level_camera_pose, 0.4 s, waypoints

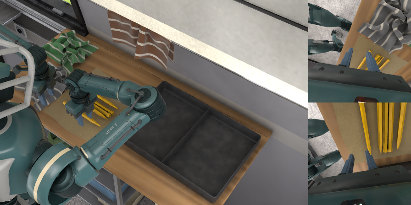R -249 1225 921, 0 100 1, 61 0 79, 34. L -392 1196 998, 0 100 0, 39 0 92, 40. Base. Camera 1290, 0 78 63, 100 0 0
R438806480500600501561500579034 L402799500500600500539500592040 B500500500

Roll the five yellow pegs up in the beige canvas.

R436811475499600500561500579034 L406809497501600500556500583034
